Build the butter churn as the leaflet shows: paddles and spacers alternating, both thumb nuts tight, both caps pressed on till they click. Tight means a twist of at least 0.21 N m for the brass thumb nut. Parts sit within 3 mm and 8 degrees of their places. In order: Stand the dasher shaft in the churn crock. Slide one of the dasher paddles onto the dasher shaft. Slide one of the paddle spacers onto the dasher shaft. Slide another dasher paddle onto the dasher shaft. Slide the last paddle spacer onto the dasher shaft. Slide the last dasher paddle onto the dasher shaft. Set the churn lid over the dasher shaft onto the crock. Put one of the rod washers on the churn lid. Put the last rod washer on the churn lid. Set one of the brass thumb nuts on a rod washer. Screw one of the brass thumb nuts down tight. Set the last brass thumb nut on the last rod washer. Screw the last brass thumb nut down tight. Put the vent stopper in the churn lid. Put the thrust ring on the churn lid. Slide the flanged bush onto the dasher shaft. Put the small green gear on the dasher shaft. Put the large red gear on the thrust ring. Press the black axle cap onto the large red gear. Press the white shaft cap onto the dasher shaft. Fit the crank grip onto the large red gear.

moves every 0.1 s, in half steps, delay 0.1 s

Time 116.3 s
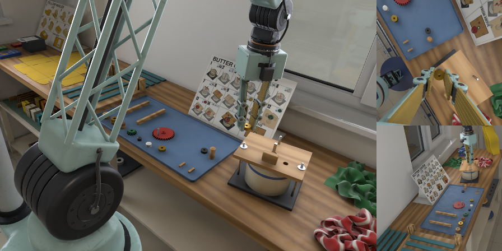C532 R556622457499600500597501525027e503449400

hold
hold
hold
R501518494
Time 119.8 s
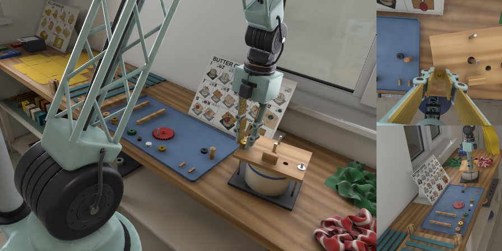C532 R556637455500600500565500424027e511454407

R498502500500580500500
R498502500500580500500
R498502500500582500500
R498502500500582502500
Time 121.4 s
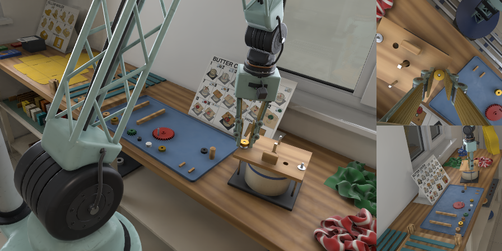C532 R556637454500600500404500527027e511454407

R500502502502548500500
hold
R500502502500502500500
hold
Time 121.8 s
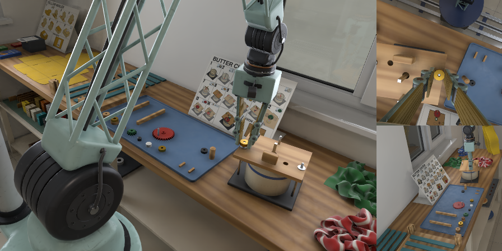C532 R556637454500600500412500547027e511454407

hold
R500500500500500500500
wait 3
R500500500500500500510
R500500500500500500508
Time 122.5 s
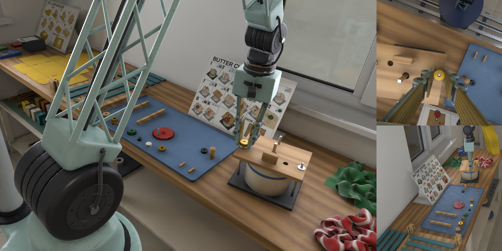C532 R556637454500600500412500547027e511454407

hold
hold
R500500500500498500500
R500500500500476500500
R500502500502450500500
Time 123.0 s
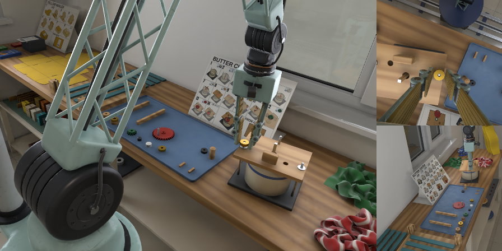C532 R556637454500600500411500545035e511454407

R500502502502438500500
R500500502500432500500
R500500502500424500500
R500500500500422500500
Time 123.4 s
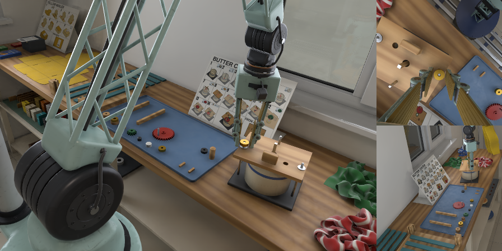C532 R556637455500600500400500498035e511454407

R500500498500422500500
R500500500500420500500
R500500500500420500500
R500500500500420500500
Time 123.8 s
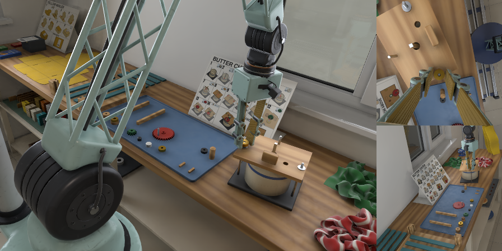C532 R556637455500600500419500441035e511454407

R500500500500420500500
R500500500500422500500
R500500500500422500500
R500500500500420500500
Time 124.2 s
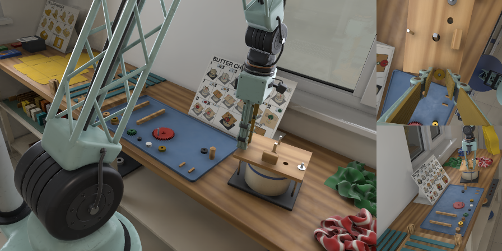C532 R556637455500600500459500409035e511454407

R500500500500420500500
R500500500500422500500
R500500500500422500500
R500500500500420500500
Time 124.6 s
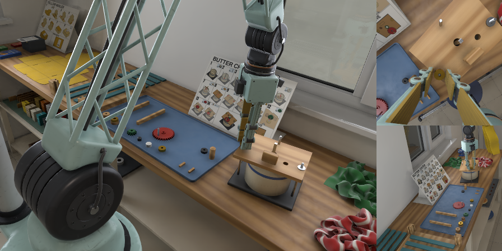C532 R556637455500600500526500403035e511454407

R500500500500420500500
R500500500500420500500
R500500500500422500500
R500500500500422500500
